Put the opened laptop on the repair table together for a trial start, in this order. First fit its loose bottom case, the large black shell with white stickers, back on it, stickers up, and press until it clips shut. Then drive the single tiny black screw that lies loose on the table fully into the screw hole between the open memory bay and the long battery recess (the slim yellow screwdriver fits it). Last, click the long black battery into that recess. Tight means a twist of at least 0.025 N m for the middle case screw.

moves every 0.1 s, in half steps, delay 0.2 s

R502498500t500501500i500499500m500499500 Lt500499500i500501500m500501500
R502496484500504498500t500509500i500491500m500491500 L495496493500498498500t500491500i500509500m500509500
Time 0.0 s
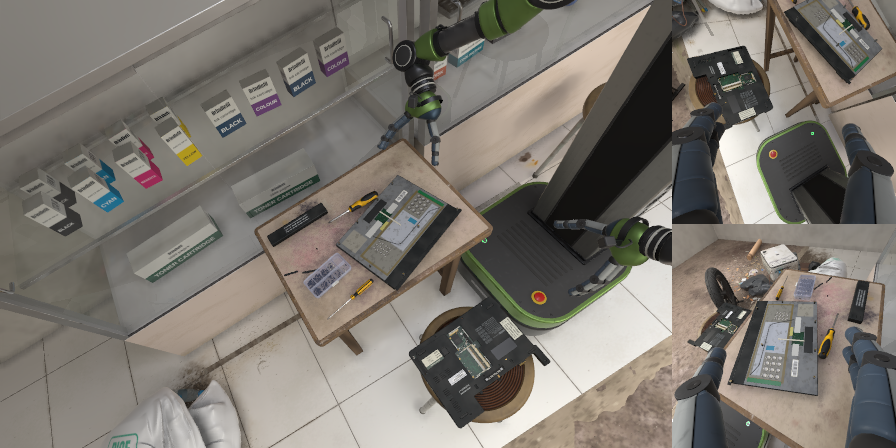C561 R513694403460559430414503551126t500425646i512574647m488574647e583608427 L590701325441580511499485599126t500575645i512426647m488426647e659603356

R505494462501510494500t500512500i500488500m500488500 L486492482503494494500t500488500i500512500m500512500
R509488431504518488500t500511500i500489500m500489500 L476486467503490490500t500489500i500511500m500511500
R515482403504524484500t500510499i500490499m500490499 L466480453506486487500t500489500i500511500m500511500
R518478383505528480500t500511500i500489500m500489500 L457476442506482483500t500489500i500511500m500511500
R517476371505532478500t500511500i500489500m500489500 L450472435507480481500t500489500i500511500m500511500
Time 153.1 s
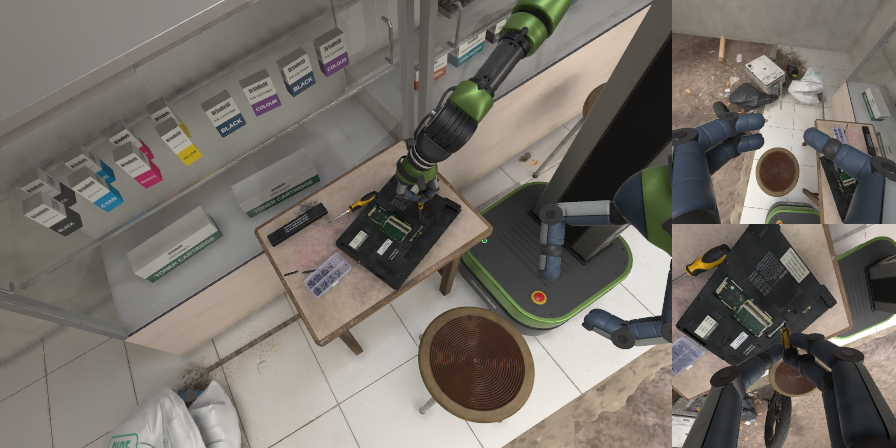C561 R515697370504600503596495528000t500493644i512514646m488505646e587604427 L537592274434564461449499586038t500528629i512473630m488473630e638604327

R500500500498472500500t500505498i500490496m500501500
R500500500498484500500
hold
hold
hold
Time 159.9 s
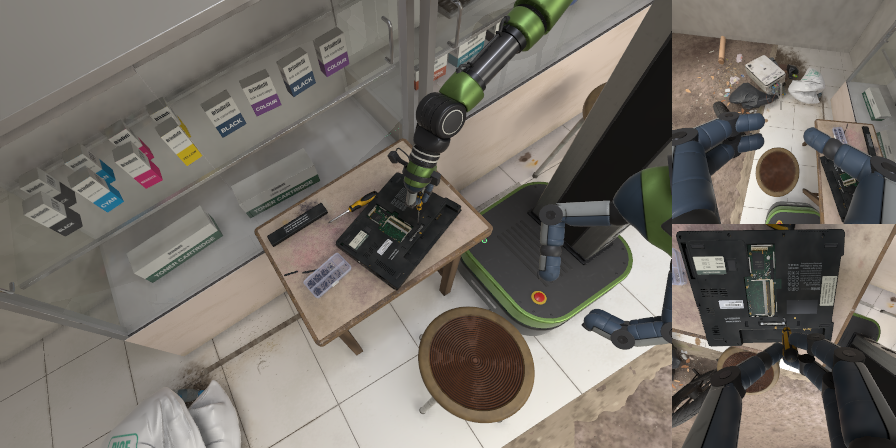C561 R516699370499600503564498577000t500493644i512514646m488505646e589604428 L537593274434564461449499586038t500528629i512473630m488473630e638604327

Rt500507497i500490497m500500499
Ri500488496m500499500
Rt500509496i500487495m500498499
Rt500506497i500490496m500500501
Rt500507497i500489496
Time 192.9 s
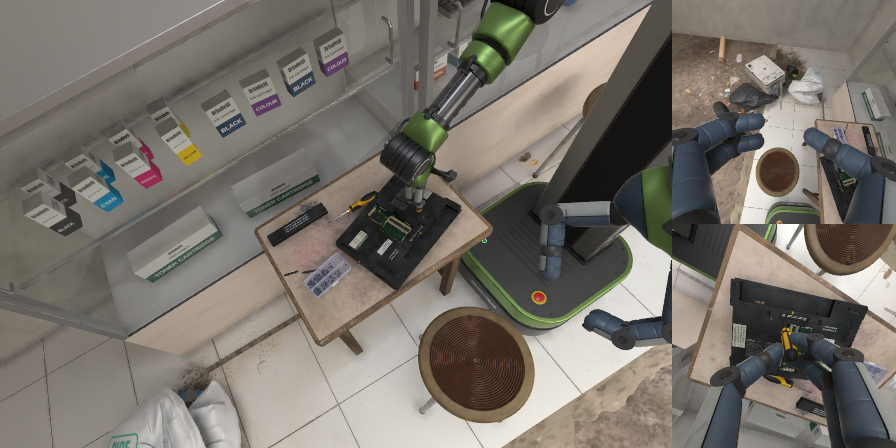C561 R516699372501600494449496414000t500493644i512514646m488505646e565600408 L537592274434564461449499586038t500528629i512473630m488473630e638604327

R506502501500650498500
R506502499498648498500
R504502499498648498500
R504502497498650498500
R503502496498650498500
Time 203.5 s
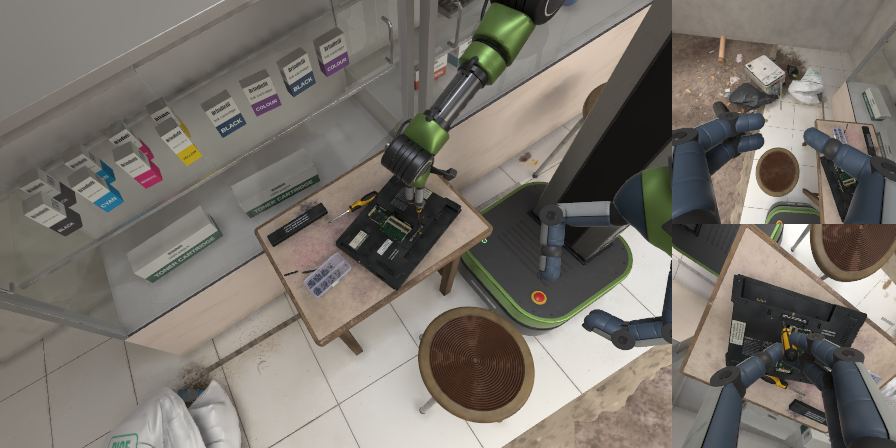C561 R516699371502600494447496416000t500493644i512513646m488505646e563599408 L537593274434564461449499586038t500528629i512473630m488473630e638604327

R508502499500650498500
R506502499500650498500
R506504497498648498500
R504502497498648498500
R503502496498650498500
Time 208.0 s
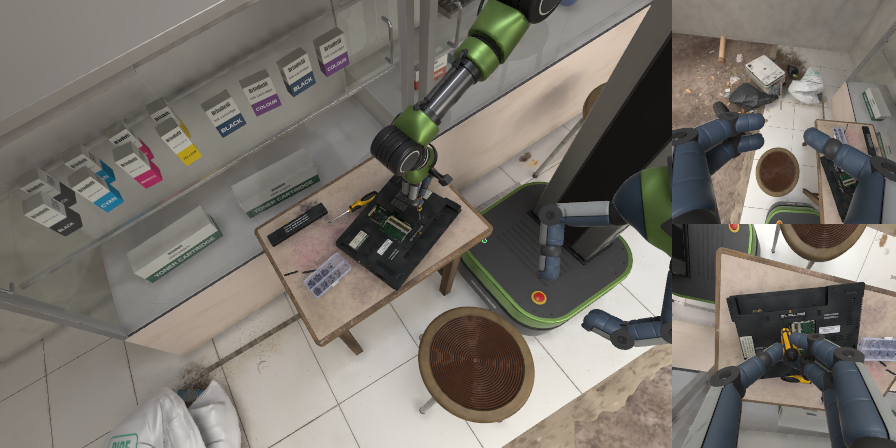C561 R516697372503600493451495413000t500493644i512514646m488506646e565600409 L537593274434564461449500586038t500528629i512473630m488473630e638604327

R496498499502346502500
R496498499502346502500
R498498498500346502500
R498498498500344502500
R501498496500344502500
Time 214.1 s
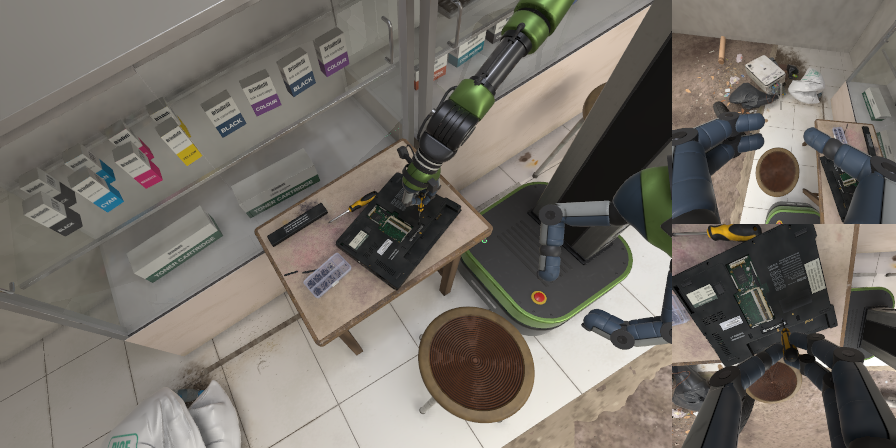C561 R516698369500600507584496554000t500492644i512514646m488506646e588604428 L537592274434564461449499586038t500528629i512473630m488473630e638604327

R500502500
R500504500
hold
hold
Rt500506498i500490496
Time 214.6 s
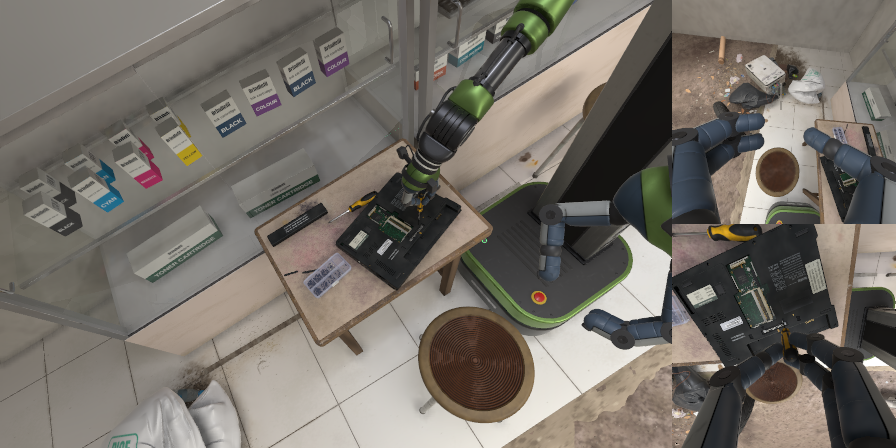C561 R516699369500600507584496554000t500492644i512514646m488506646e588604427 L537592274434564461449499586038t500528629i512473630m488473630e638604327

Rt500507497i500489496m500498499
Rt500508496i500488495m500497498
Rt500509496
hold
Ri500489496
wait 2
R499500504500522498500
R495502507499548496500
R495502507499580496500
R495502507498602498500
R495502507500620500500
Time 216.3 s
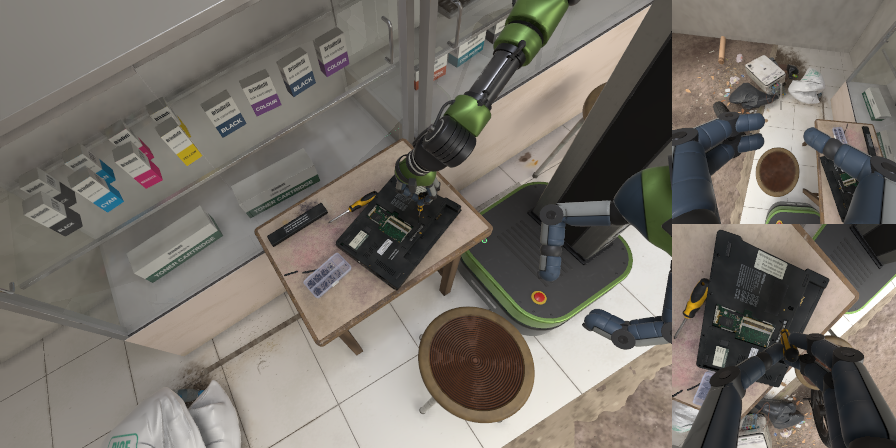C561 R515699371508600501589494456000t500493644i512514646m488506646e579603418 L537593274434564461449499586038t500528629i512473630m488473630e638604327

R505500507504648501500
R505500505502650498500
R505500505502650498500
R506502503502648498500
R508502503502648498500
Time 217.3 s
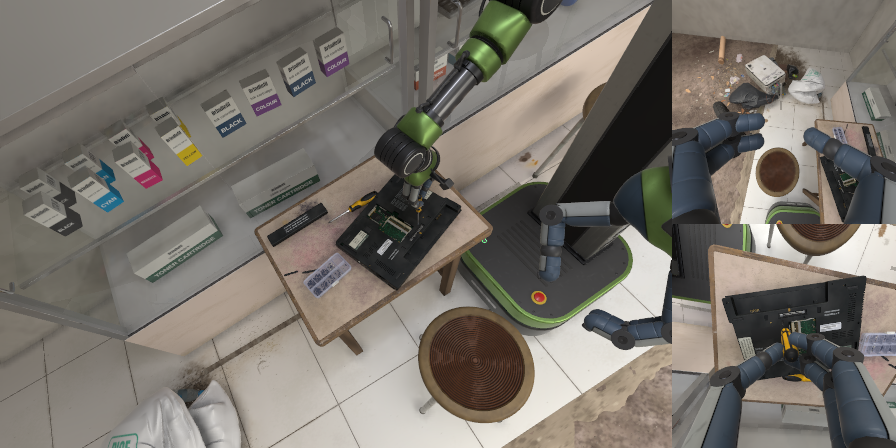C561 R517699371497600494417494444000t500493644i512514646m488506646e564600410 L537593274434564461449499586038t500528629i512473630m488473630e638604327

R504502497498650498500
R504502497498650498500
R503500496498650500500
R501500496498650500500
R501502496498650500500
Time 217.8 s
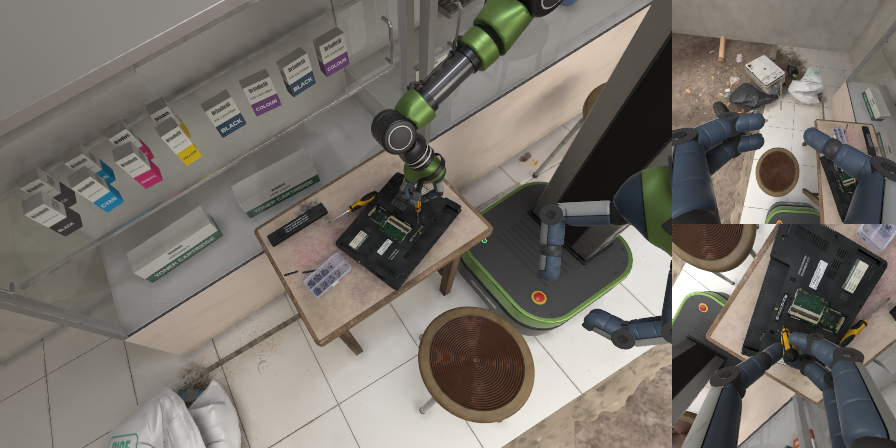C561 R517699371493600499410494544000t500493644i512514646m488506646e572603418 L537592274434564461449499586038t500528629i512473630m488473630e638604327

R498502498498648500500
R498500498498644502500
R498500500498636502500
R498502500497626504500
R496502499497612504500
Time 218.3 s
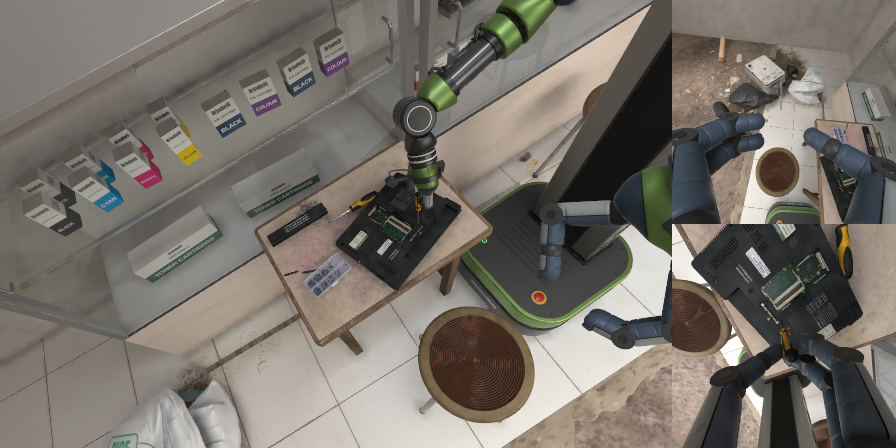C561 R516699370496600506483493598000t500493644i512514646m488506646e582604424 L537592274434564461449499586038t500528629i512473630m488473630e638604327

R496500497497596504500
R496500497496574503500
R498500498497552504500
R500500498498530502500
hold
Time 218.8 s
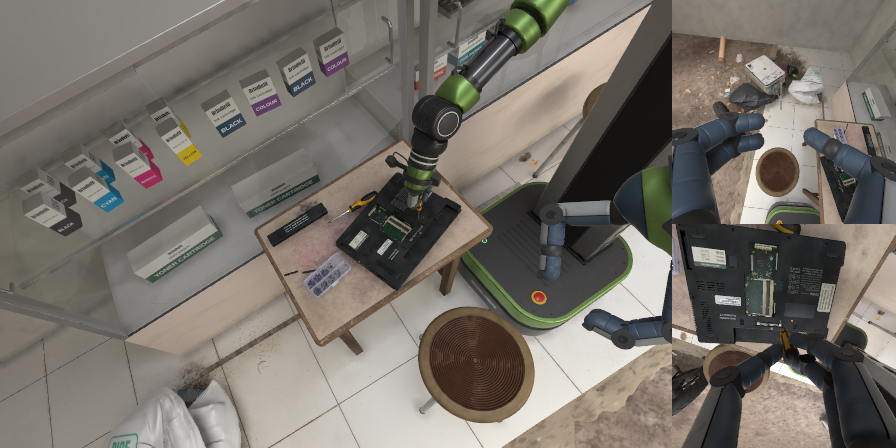C561 R515699370500600507558494581000t500493644i512514646m488506646e588604427 L537593274434564461449499586038t500528629i512473630m488473630e638604327

hold
hold
hold
R500494500
R498488500502500500500
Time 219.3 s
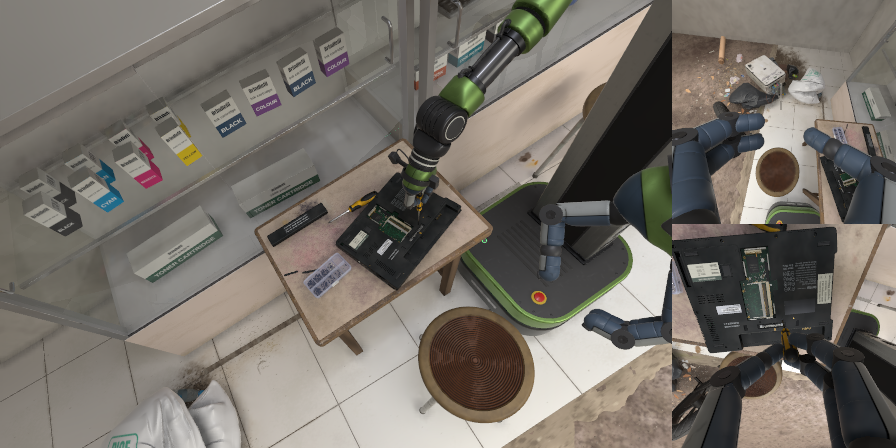C561 R516699370500600507566495575000t500493644i512514646m488506646e588604427 L537592274434564461449499586038t500528629i512473630m488473630e638604327

R498484500502494500500t500506497m500499500
R500486500500486500500t500505498i500490496m500500501
R502490500500466500500
R506496503500446498500
R506498501500420500500
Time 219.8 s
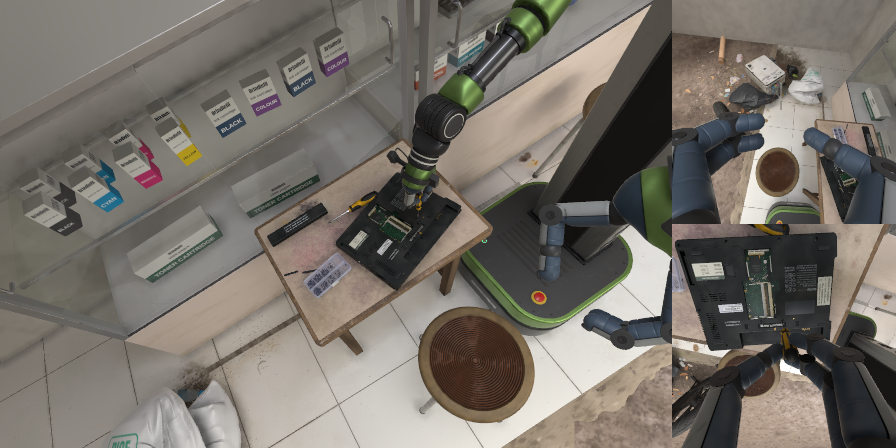C561 R515697370500600507562494578000t500492644i512514646m488506646e588604427 L537593274434564461449499586038t500528629i512473630m488473630e638604327

R504498501498402500500
R504498499496384499500m500499499
R504498501496368499500t500507497i500489496
R504496501496356497500t500508497i500488495m500498499
R506498503498350498500t500509496
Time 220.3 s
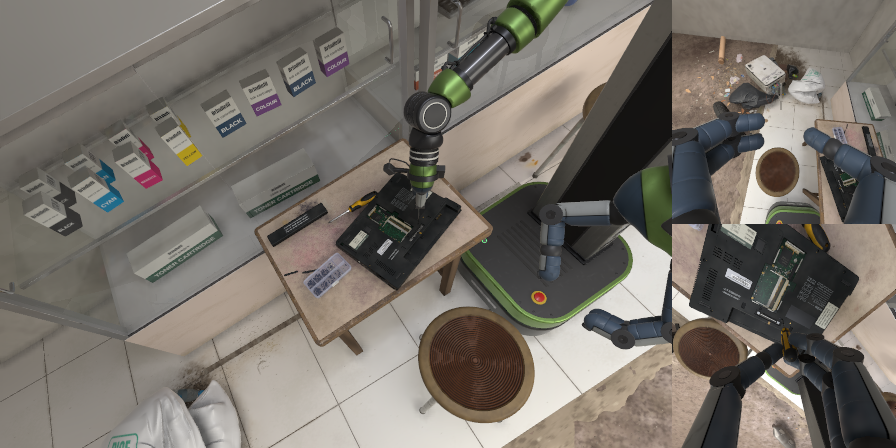C561 R516697370497600507505493600000t500492644i512514646m488506646e586604426 L537592274434564461449499586038t500528629i512473630m488473630e638604327

R504496503498346498500
R503498504498346498500m500497499
R501498506500346498500
R501498508500346498500
R501498508502346498500
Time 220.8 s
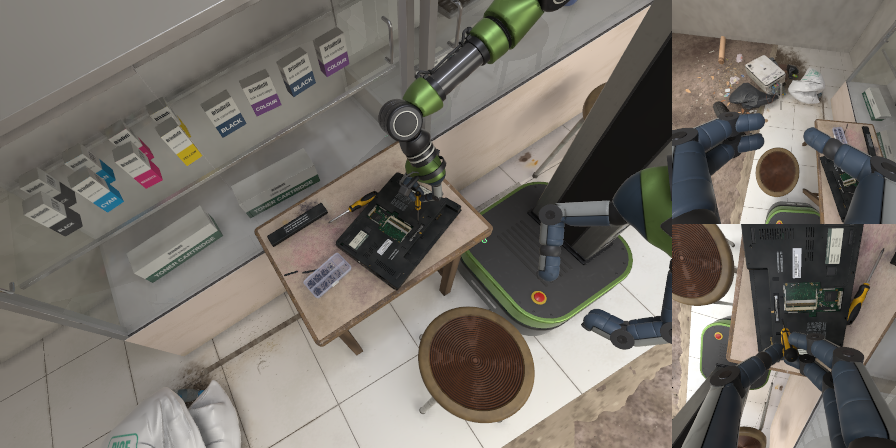C561 R517697370493600499415494552000t500493644i512514646m488506646e575603420 L537593274434564461449500586038t500528629i512473630m488473630e638604327

R501498506502346498500
R499498506504346499500
R497496506504346501500
R495498505504346501500
R496498503502346500500
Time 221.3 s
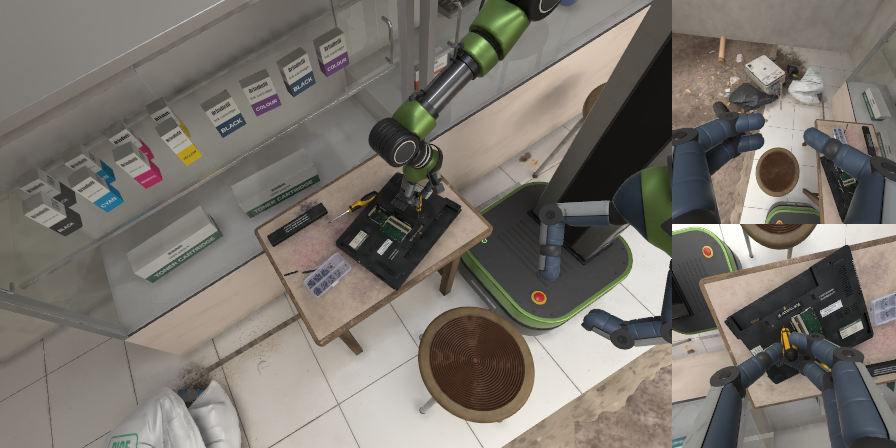C561 R517697371497600493414494449000t500493644i512514646m488506646e566601412 L537593274434564461449500586038t500528629i512473630m488473630e638604327

R496498503502346500500
R498498502502346500500
R496498499502346502500
R498498500502346502500
R498498500500346502500
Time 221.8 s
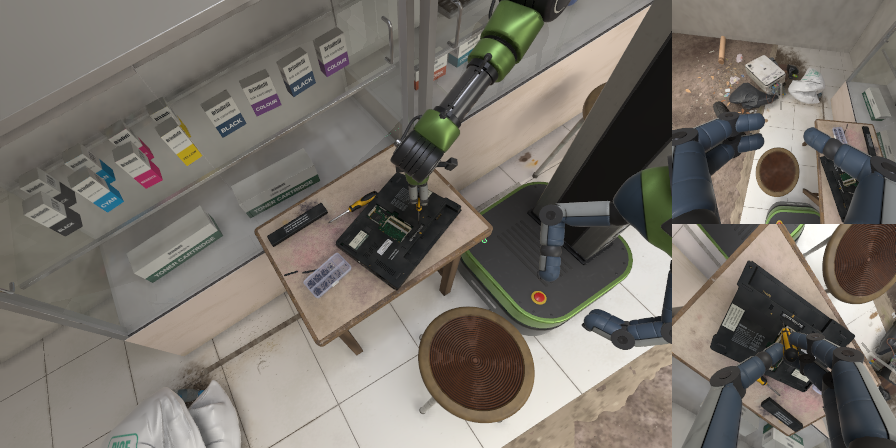C561 R515697371505600495516494402000t500493644i512514646m488506646e571602411 L537593274434564461449499586038t500528629i512473630m488473630e638604327

R498498498500346502500
R500498498500346502500
R501498496500346502500
R501498496497354504500
R501498496497370504500
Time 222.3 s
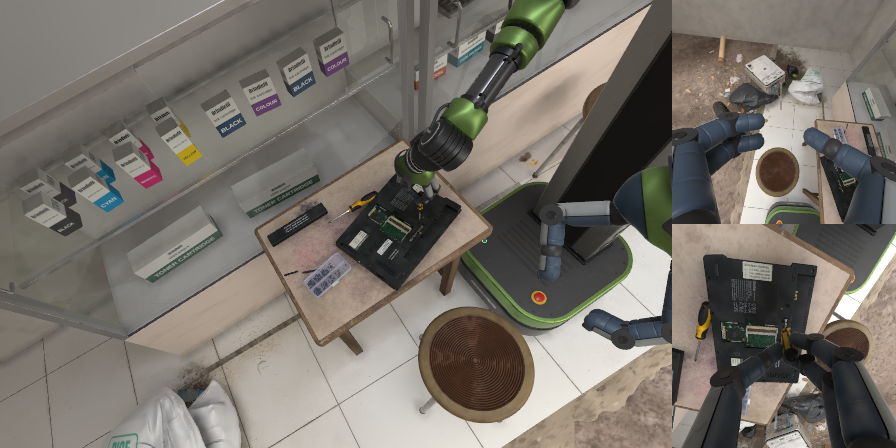C561 R515697371508600502595493469000t500493644i512514646m488506646e582604421 L537593274434564461449499586038t500528629i512473630m488473630e638604327

R499498496496392503500
R499500496496416503500
R498500498498438502500
R498500498498454502500t500507497i500489495m500499499
R498500500498470502500t500505498i500490496m500501500
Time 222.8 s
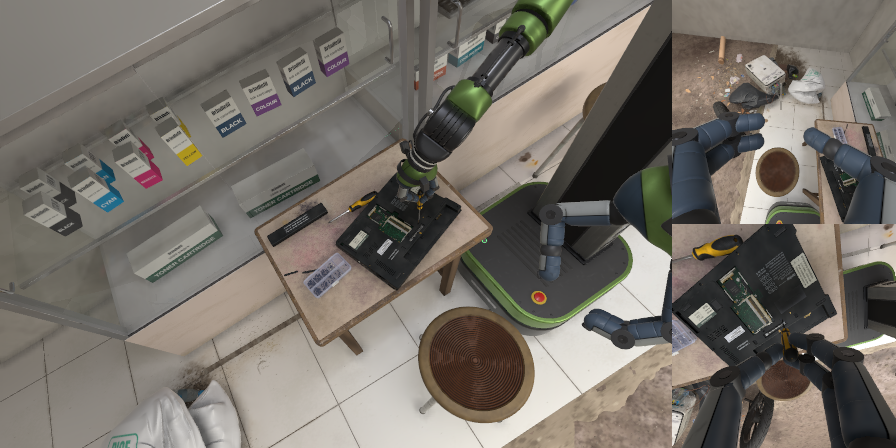C561 R515697370504600506590494542000t500493644i512514646m488506646e587604427 L537593274434564461449499586038t500528629i512473630m488473630e638604327

hold
hold
Rm500499500
hold
R502498500
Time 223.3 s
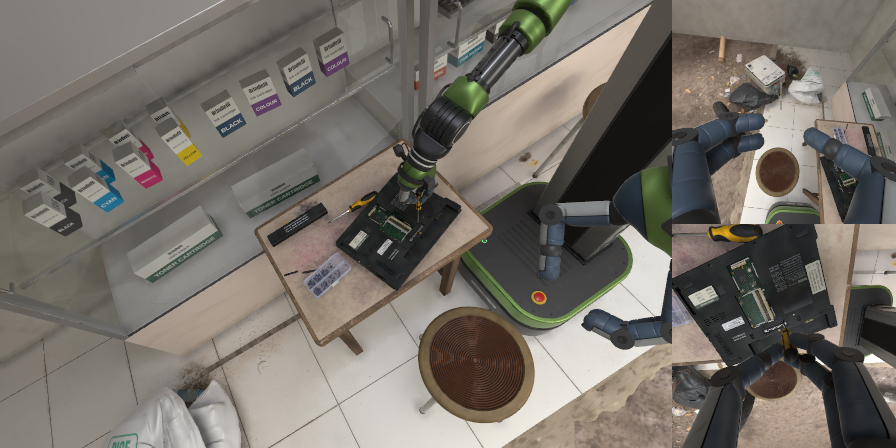C561 R515697370502600505584495554001t500492645i512514646m488506646e588604427 L537592274434564461449499586038t500528629i512473630m488473630e638604327

hold
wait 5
R502502500
R502504500
R502506500
R502508500500498500500
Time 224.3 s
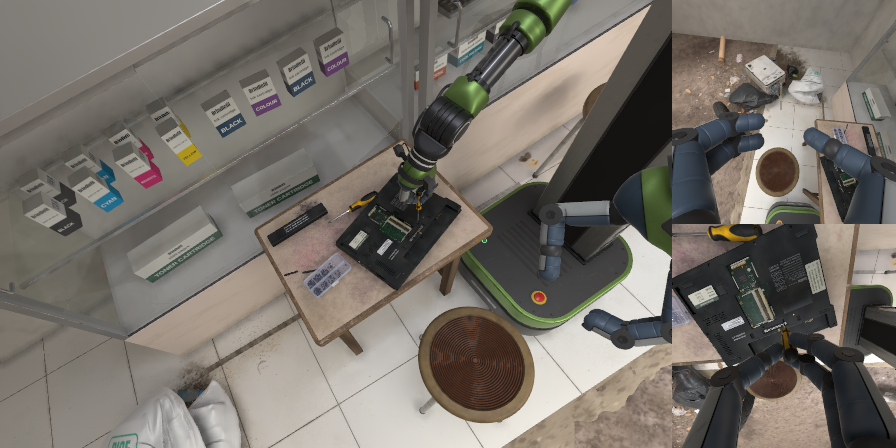C561 R515698370502600505584495554000t500492645i512514646m488506646e588604427 L537593274434564461449499586038t500528629i512473630m488473630e638604327

R502508500
R502506500
hold
R502502502
Rt500506497m500499499
Rt500508497i500489496m500498499
Rt500509496i500488495
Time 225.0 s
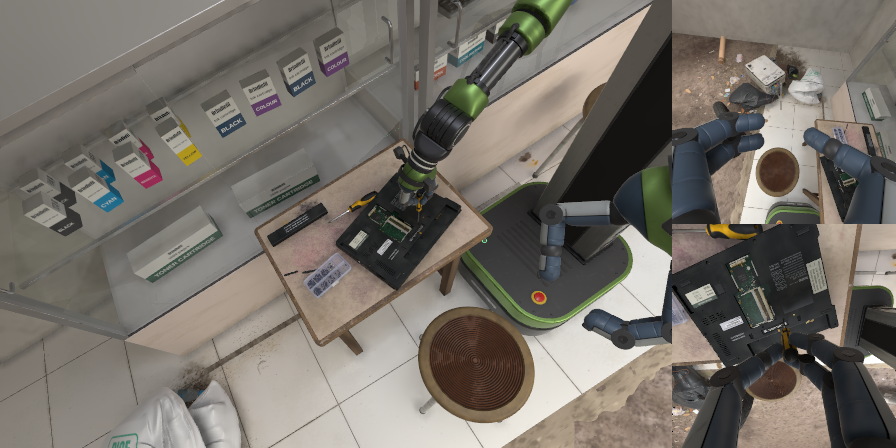C561 R515699370502600506584495554000t500493644i512514646m488506646e587604427 L537593274434564461449499586038t500528629i512473630m488473630e638604327

Rm500497499
hold
Ri500489496
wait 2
R504502503500524500500
R503502504500550500500
R503502506500580500500
R499502506500600502500
R497502506500616502500
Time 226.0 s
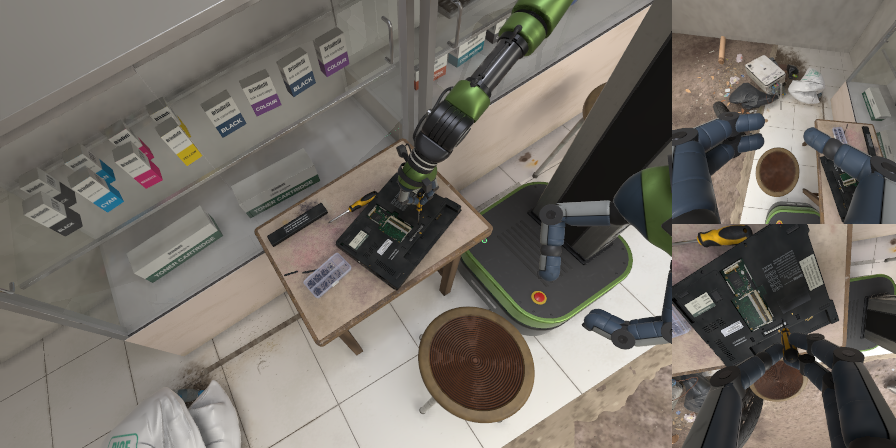C561 R515699370504600505591495541000t500493644i512514646m488506646e587604427 L537592274434564461449499586038t500528629i512473630m488473630e638604327

R497502506502632502500
R499502506502642502500
R499502508504648503500
R501502508504648503500
R503502506504648501500
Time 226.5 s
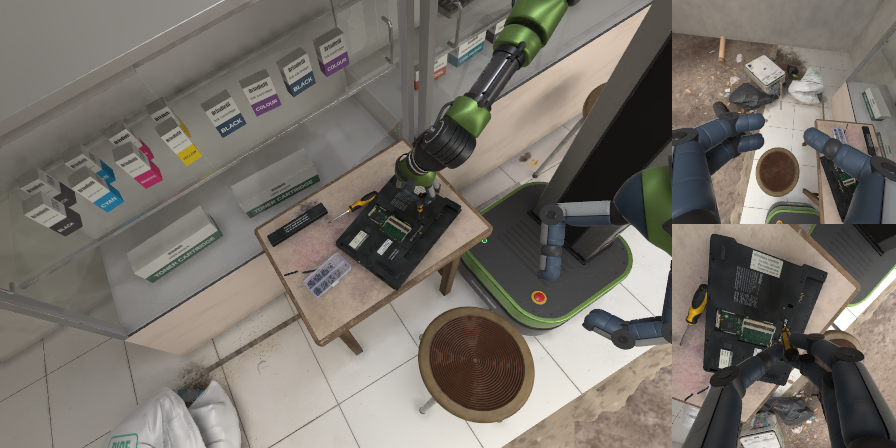C561 R515699371506600500590494457000t500493644i512514646m488506646e581604421 L537593274434564461449499586038t500528629i512473630m488473630e638604327

R505502507504648501500
R507502507502650498500
R507502507502650498500
R507502505502650498500
R507502505503648496500
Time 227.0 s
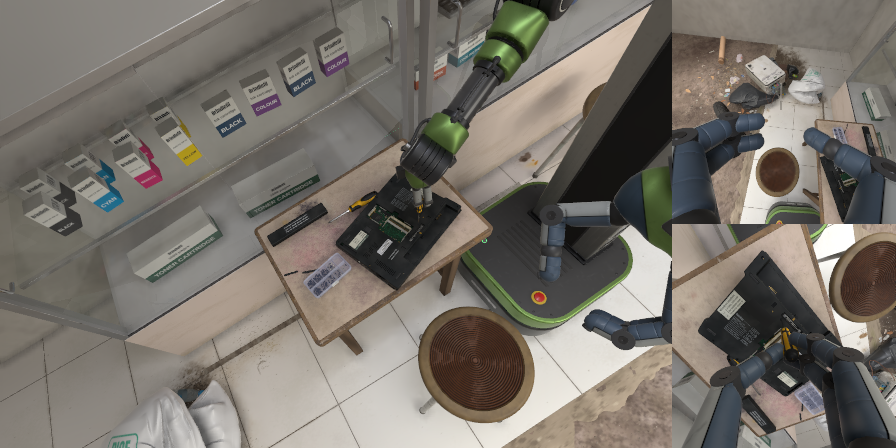C561 R516699371502600494498494400000t500493644i512514646m488506646e569601409 L537593274434564461449499586038t500528629i512473630m488473630e638604327

R508502503503648496500
R508502501503648496500
R508502499500650498500
R506502499500650498500
R506502499500650498500
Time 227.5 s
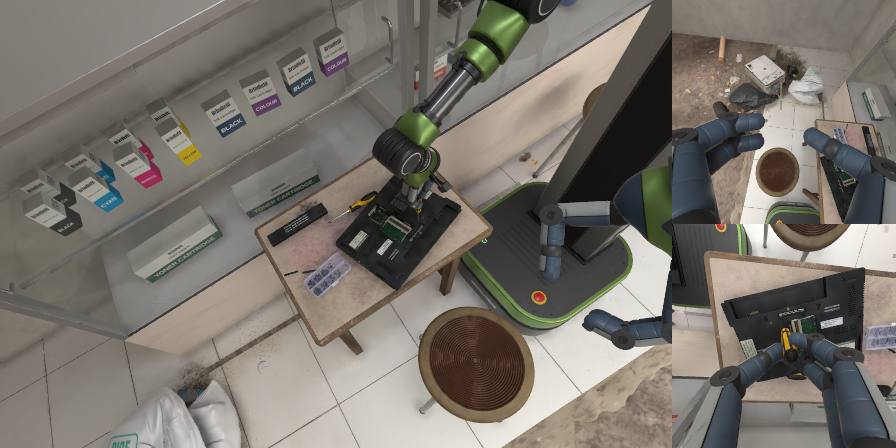C561 R516699371497600495413495452000t500493644i512514646m488506646e564600410 L537593274434564461449499586038t500528629i512473630m488473630e638604327

R504502499498650498500
R504502499498650498500
R502502498498650498500
R502502498498650498500
R500502498498650500500
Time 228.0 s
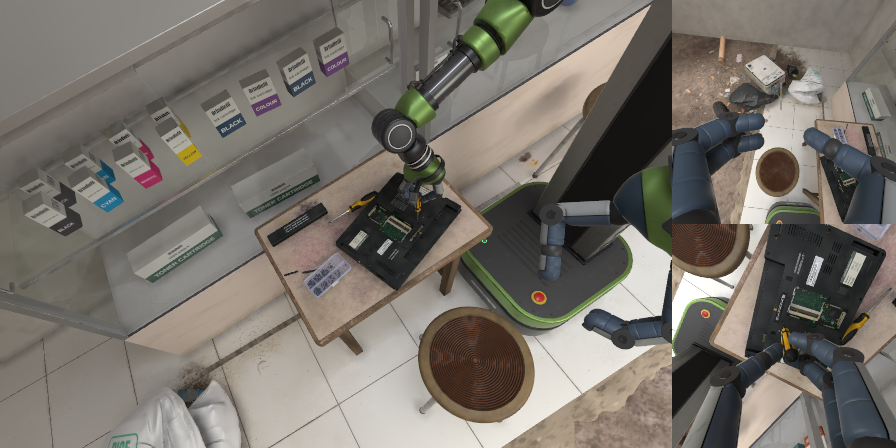C561 R516699370494600500410494542000t500493644i512514646m488506646e569602416 L537592274434564461449499586038t500528629i512473630m488473630e638604327

R500502498498650500500
R500502498498646500500
R500502500498640502500
R500502500498630502500
R500502500497616504500
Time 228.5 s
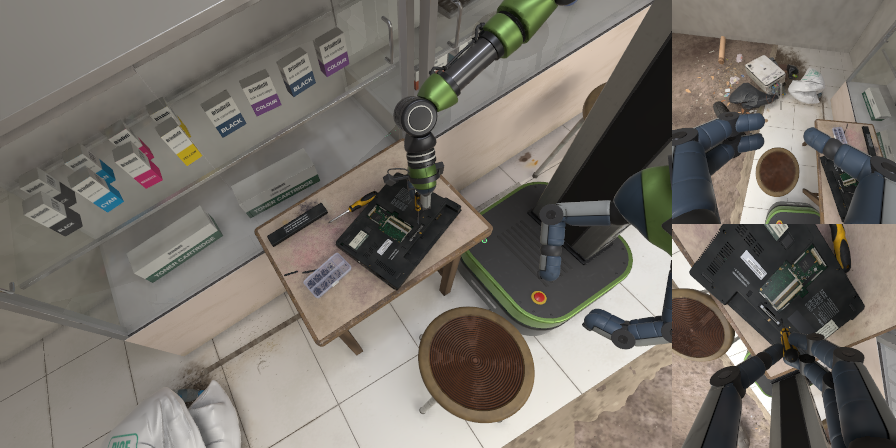C561 R516699370498600506500494600000t500493644i512514646m488506646e583604424 L537592274434564461449499586038t500528629i512473630m488473630e638604327

R498502498496598503500
R498502498496574503500
R498502498497552504500
hold
R502502500500514502500
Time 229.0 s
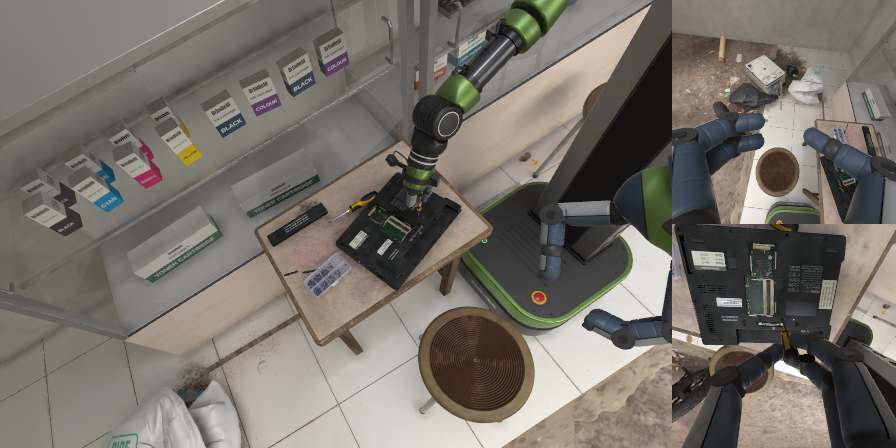C561 R515699370500600506561495579000t500493644i512514646m488506646e588604427 L537593274434564461449499586038t500528629i512473630m488473630e638604327

hold
hold
hold
R504494503
R506488503
R506484503500494502500t500506497i500490496m500498499
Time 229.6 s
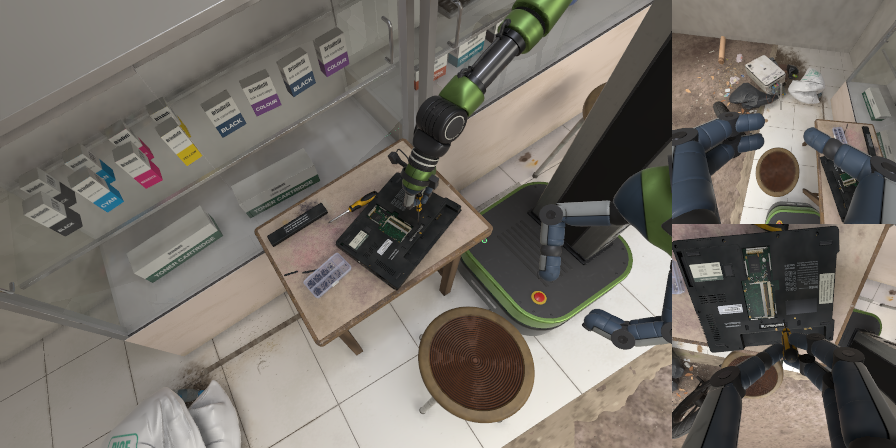C561 R515699370500600506566496575000t500493644i512514646m488506646e588604427 L537592274434564461449499586038t500528629i512473630m488473630e638604327

R504484501500486502500t500504499m500499500
R504490501500466500500
R502494500500446498500
R502498500500422498500t500506498i500491497m500500499
R502498500500402500500
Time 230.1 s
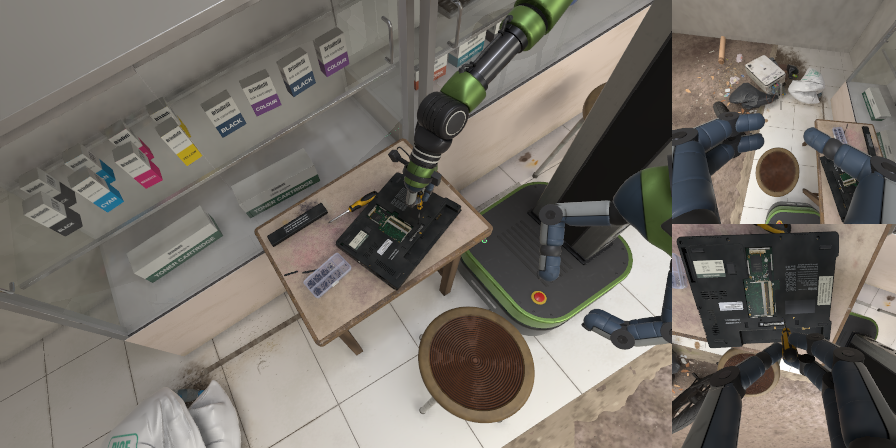C561 R516697370499600506560496580001t500492645i512513646m488506646e589604428 L537592274434564461449499586038t500528629i512473630m488473630e638604327

R504498499498384500500t500507497
R504498499498368500500t500507497i500489496m500498500
R502498500498356498500t500508496i500488495m500497499
R504498503498348498500
R503498504498346498500t500508496
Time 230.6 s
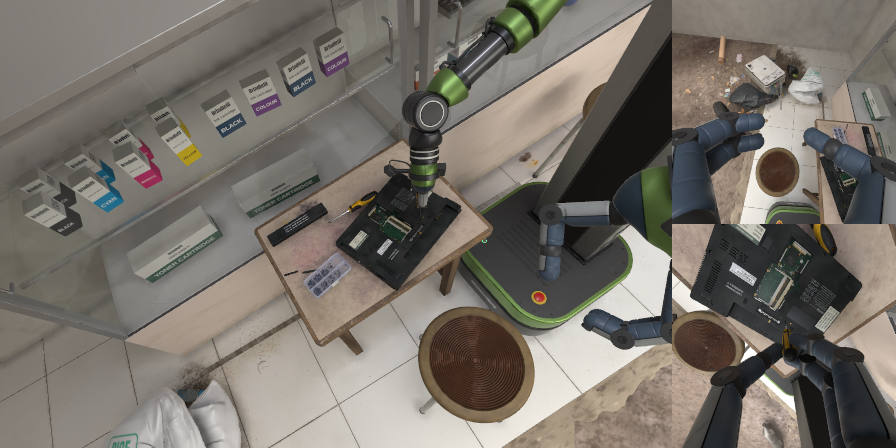C561 R517697370495600505485494599000t500492645i512514646m488506646e583604424 L537592274434564461449499586038t500528629i512473630m488473630e638604327

R503498504500346498500
R503498506500346498500
R501498506502346498500
R501498508502346498500
R501496508502346498500
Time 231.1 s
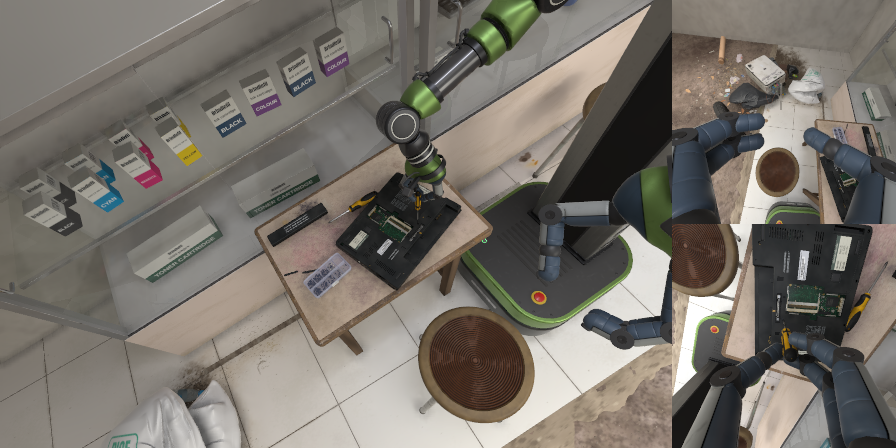C561 R517697371493600498406494533000t500493644i512514646m488506646e570602416 L537593274434564461449500586038t500528629i512473630m488473630e638604327

R499496508504346499500
R497498506504346501500
R497498506504346501500
R497498504502346500500
R497498504502346500500
